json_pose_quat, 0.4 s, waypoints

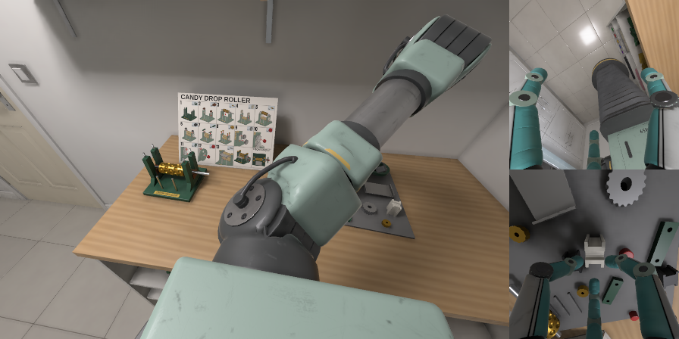R -197 -648 48, 0 0 -100, 78 62 0, 38, tips 0 -27 147, 24 14 147, -23 14 147. L 452 12 433, 0 0 -100, 0 -100 0, 142, tips 0 82 147, 71 -41 147, -71 -41 147. Base. Head -80 42. Camera 37 -85 583, 13 -73 -67, -98 -18 0
{"right": {"position": [-0.197, -0.648, 0.048], "rotation": [0.001, -0.436, -0.900, 0.001], "gripper": 0.038, "thumb": [0.000, -0.027, 0.147], "index": [0.024, 0.014, 0.147], "middle": [-0.023, 0.014, 0.147]}, "left": {"position": [0.452, 0.012, 0.433], "rotation": [0.001, -1.000, 0.000, 0.001], "gripper": 0.142, "thumb": [0.000, 0.082, 0.147], "index": [0.071, -0.041, 0.147], "middle": [-0.071, -0.041, 0.147]}, "base": [0.000, 0.000, 0.000], "head": [-1.394, 0.734]}

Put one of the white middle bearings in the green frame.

{"right": {"rotation": [0.001, -0.442, -0.897, 0.003], "gripper": 0.022, "thumb": [0.000, -0.020, 0.147], "index": [0.016, 0.010, 0.146], "middle": [-0.016, 0.009, 0.146]}, "base": [0.000, 0.000, 0.001], "head": [-1.392, 0.734]}
